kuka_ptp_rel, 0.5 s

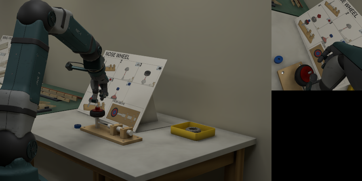R joints -34 15 100 28 0, 531 332 957, 0 0 -100, 83 56 0, 23, tips 16 21 106, 16 74 108, 7 43 74. Torso joints 477. Base. Camera -364 -1057 1314, 60 78 -18, 80 -61 2

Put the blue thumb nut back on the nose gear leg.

GRIP(69.5)
SET_thumb({thumb_x 1.0, thumb_y -31.4, thumb_z 16.5})
SET_index({index_x -1.2, index_y 31.2, index_z 14.8})
